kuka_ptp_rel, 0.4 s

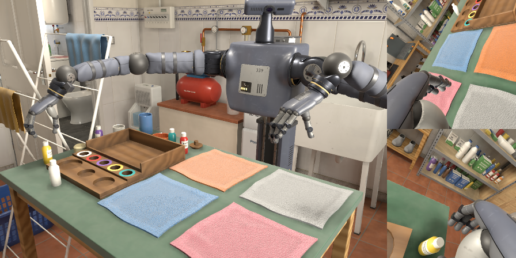R joints 91 48 -95 45 -96 51 -164, 719 -508 123, 0 0 -100, 96 -27 0, 52, tips 15 14 124, 21 80 125, 4 80 125, -12 81 122, -28 83 109. L joints 4 78 15 136 92 -75 5, 380 281 192, 0 0 -100, -77 64 0, 96, tips 15 12 123, 21 -106 124, 4 -106 125, -13 -107 122, -28 -104 102. Torso joints 680. Base. Camera 1237 634 507, -73 -61 -32, -64 77 -1

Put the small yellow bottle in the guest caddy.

R: PTP_REL {A1 -0.47, A2 -0.23, A3 0.05, A4 -0.40, A5 0.08, A6 -0.42, A7 -0.12}
R: GRIP(52.2)
L: PTP_REL {A1 0.07, A2 0.09, A3 -0.13, A4 -0.03, A5 0.02, A6 0.09, A7 0.00}
